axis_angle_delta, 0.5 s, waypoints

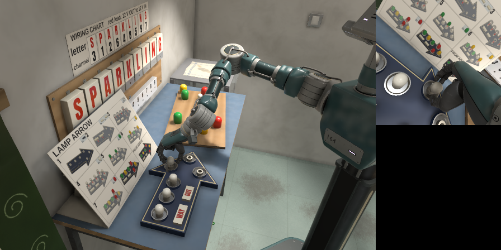R 535 -331 64, 1 0 -100, 83 -55 1, 36, tips 15 21 124, 24 72 125, 6 72 125, -10 40 65, -22 39 58. Base. Camera 840 417 758, -37 -75 -55, -90 43 3

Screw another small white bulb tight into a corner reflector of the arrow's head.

position: -0.2 -0.3 0.0; rotation: 0.00 0.00 1.00 46.3; gripper: 3.7; thumb: 0.0 0.0 0.0; index: 0.0 0.0 0.0; middle: 0.0 0.0 0.0; ring: 0.0 0.0 0.0; little: 0.0 0.0 0.1
base: 0.0 0.0 0.0
